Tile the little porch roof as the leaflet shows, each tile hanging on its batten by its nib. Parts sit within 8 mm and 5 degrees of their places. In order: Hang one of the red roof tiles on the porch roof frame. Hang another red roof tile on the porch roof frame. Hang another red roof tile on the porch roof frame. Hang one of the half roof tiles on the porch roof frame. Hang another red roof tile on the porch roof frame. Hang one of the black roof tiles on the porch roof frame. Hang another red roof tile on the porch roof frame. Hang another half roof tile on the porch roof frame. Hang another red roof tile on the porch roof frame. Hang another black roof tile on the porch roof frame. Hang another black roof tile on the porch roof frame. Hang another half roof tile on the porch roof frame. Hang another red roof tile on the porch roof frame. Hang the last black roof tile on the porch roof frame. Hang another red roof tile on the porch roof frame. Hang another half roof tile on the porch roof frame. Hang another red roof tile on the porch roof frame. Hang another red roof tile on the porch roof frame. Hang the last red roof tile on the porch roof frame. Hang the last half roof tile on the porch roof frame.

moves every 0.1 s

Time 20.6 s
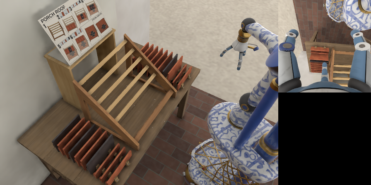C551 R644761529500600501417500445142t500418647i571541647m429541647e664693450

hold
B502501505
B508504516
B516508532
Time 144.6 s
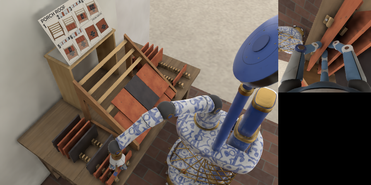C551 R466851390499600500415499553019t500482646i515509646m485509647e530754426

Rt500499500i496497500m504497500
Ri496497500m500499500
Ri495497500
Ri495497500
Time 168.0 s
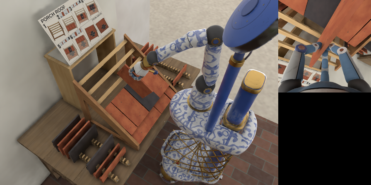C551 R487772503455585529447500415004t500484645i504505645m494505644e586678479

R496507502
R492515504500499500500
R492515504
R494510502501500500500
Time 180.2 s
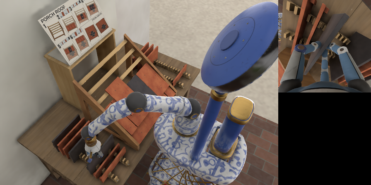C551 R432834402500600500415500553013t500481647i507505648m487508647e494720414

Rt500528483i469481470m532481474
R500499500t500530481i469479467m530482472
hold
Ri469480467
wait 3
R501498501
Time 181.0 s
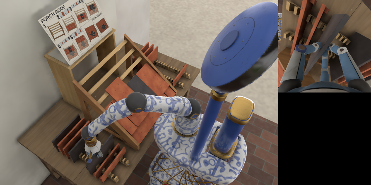C551 R432834401500600500415500553004t500484646i504505645m494505643e494721414

hold
hold
hold
R501490501493501504500
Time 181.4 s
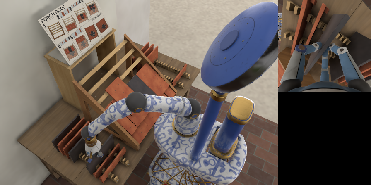C551 R432834401499600499415500553004t500484646i504505645m494505644e494720414

R501483502487501508500
R502481503484500510500
R502484502484499510500
R502484502483500511500
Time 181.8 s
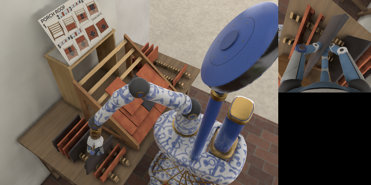C551 R432828402487597480415500553004t500484646i504505645m494505643e497711427

R502480503484500510500
R501471503487500508500
R501462502489500506500
R504452505491502505500
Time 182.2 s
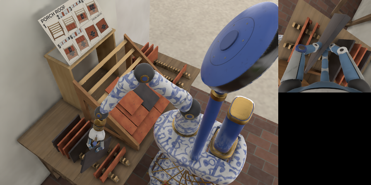C551 R432815402474588461416499554004t500484646i504505645m494505643e503705444

R508444511493504504500
R512443518495507503500
R515447523497510501500
R516450527499512500500
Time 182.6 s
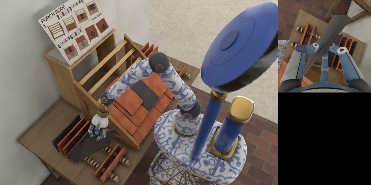C551 R437792410466585459422499563004t500484646i503505645m494505643e520692448

R518452528499512500500
R519454530499513499500
R520456533500514499500
R522462537500516499500
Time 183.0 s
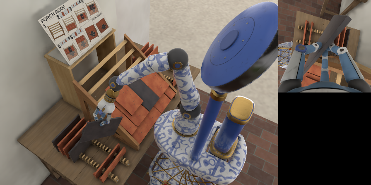C551 R445774423458584466436499577004t500484646i503505645m494505643e539682443

R525469540500518499500
R526479543500519500500
R527487544500520500500
R527493545500520499500
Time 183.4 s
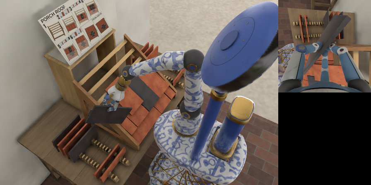C551 R455767442450584479460499591004t500484646i503505645m494505643e555678437

R527495545500520499500
R527495546500520499500
R528495546500521499500
R528495545500521500500
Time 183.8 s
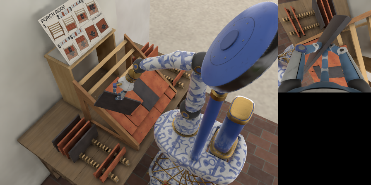C551 R466766461447584493487500599004t500484646i503505645m494505643e564678433

R527495545500520500500
R527495545500520499500
R527495546500521499500
R527495545500521500500
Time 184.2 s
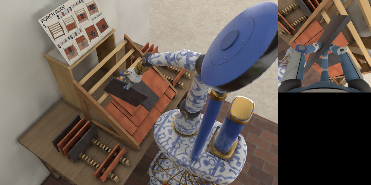C551 R476765478447584507513500599004t500484646i503505645m494505643e568678429

R527496545500520500500
R527497546500520500500
R526499545500520499500
R521507539500518499500
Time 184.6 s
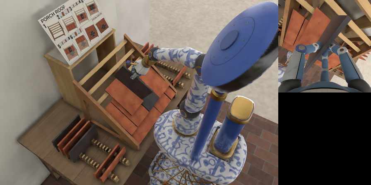C551 R487764497451585521540501592004t500484646i503505645m494505643e568678430

R514514532500514500500
R507516522500509500500
R503514513501505500500
R501507505
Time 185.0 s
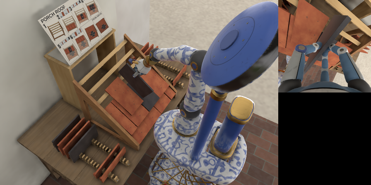C551 R490772507454585528553500585004t500484646i503505645m494505643e563678435

R501501501500501500500
hold
hold
hold
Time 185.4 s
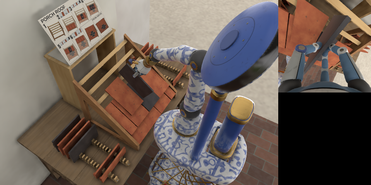C551 R490772507455585528553500585004t500484646i503505645m494505643e563678436

hold
hold
R500499499
hold
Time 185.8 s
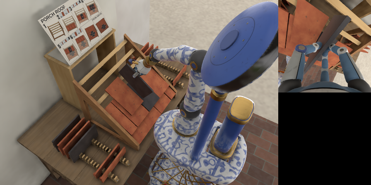C551 R490772507455585528553500585004t500484646i503505645m494505643e563678436

hold
hold
R496506503501497499500
R491513506502495498500
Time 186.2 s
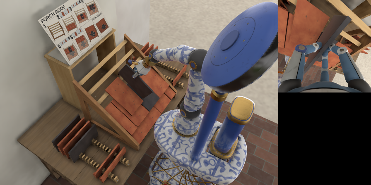C551 R489774508455585527551499586004t500484646i503505645m494505643e562678437

R490514507502496498500
R495509505500498500500
R503504509495496503500
R509501515489492507500
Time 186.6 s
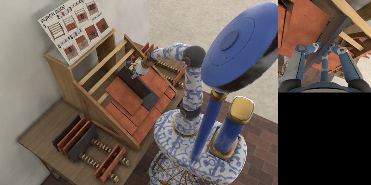C551 R487778511452585521545503589004t500484646i503505645m494505643e557678444

R510500520487490509500
R509500520487490510500
R509502520487490509500
R509505520486490509500
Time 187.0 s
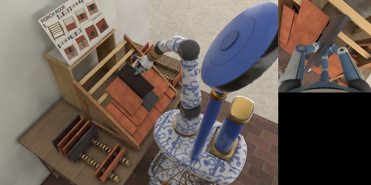C551 R491780519440580497530526592004t500484646i503505645m494505643e553682458

R508508522486490509500
R507510524487490509500
R505513526487491509500
R504516525487491509500
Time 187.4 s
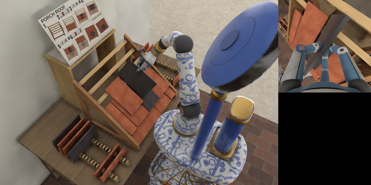C551 R493783528434571476514544589004t500485645i503505645m494505643e550692479

R501519524487490509500
R498522523487490509500
R496524522487491508500
R494526521487491508500
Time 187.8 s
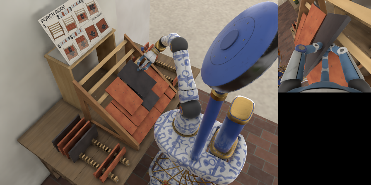C551 R493793538432553450493563577004t500486644i503506645m494506644e550712501

R492528518487491508500t500527483i469478467
R492528513488492508500
R497520505492496505500
R503511498497499502500i469477466
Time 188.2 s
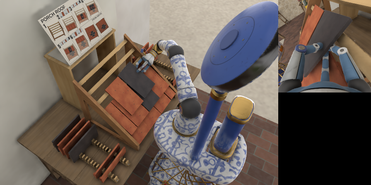C551 R491802542433538436479573565005t500487644i503507646m494507644e549737514

R505504495t500525485
R504503497i469476465
Rm529480471
hold
hold
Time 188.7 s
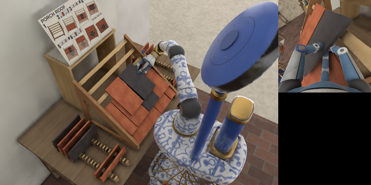C551 R493803541433538436479573565005t500486644i503507646m494507644e550736514

R500501500499502498500t500513494i482486485m516488488
R500501500497504497500t500501500i499500500m501500500
R500500500498503497500t500499500i501500500m499500500
Rt500498499i500500499m499500499
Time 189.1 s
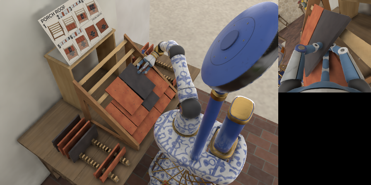C551 R493803541432538437483575564008t500485644i505509647m494509645e550736514

R500500500t500498500i500500499m498500499
R501500501t500498500i501500499m497501499
R506500502t500489502i511504500m487505501
R511501503t500480502i518507500m478508502
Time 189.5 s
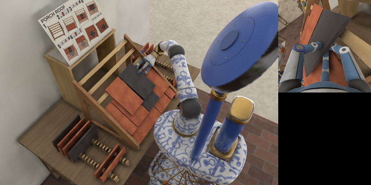C551 R493803541432539437484575564015t500480645i509510647m491510644e550735514

R518504503t500485502i517506500m476509502
R522508503t500494501i511503500m480507501
R524509503t500502500m485506500
R520507503t500504500
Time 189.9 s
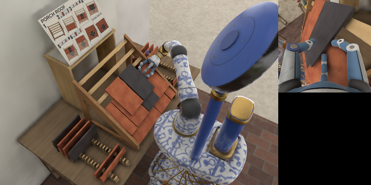C551 R502806543432539437484575564051t500467647i525515647m467516646e554737515

R503498507m496503500
R487489509m500502501
R481489504m503500501
R484494495m505500501
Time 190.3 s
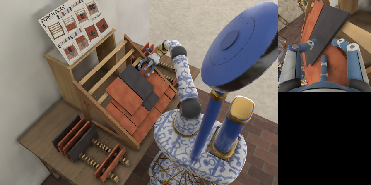C551 R500803545433539437484575564051t500470647i526515647m464518646e553739515

R484498485m507500501
R483499477m507500501
R481500472m506500500
R480500470i502499500m505499500
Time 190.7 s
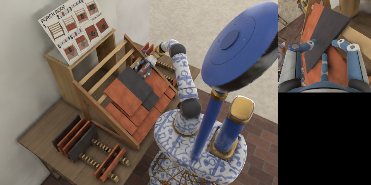C551 R494803538432539438484575564047t500470647i525516646m471517647e550731512

R480500470m505499500
R480500471
R480499470i502498501m503499500
R481499471
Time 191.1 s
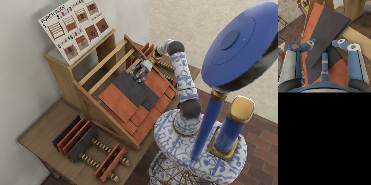C551 R486803526432539438484575564045t500470647i526517646m475516647e547724508

R486500479i502497501m501499500
R492500488i502496501m500498500
Rm499498500
Rm498498500
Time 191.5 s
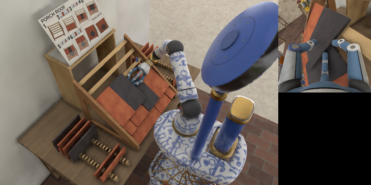C551 R483803521432539438484575564044t500470647i526516647m476516646e546721506

hold
Ri502496500
Ri502496500m498499501
R501497498i500498500m500499500
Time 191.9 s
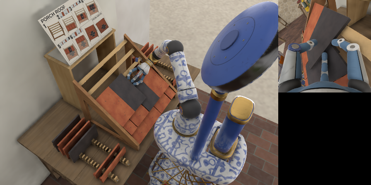C551 R483803521432539438484575564044t500470647i527515647m475515646e545721506

R508487499t500507498i491494497m508495497
R513476498501499500500t500514495i481489492m518490492
R511464492503497500500t500520492i475487487m524487488
R501460483505494499500t500495502i506504503m494504503
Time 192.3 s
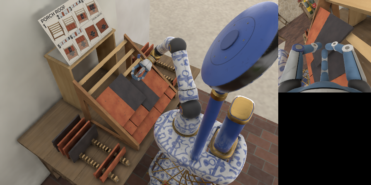C551 R487792518434541437482573566005t500486641i507504638m493504639e548714502

R484468471509491498500
R470480463513489497500
R464488460514487497500m493504502
R463491459514487497500
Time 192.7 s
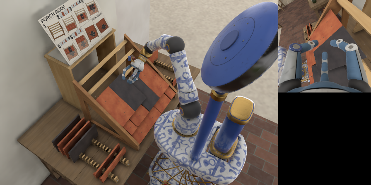C551 R477784505444553436475563574038t500472646i523513647m477513646e542701489

R463492460514487496500
R463492459514488496500
R463492460514488497500
R463492459514488497500
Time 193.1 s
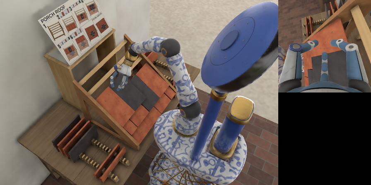C551 R460781486461570441462546580040t500472646i524514647m476514646e535695477

R463492459514488497500
R463492459514488497500
R464493459514487497500
R464494459514487497500
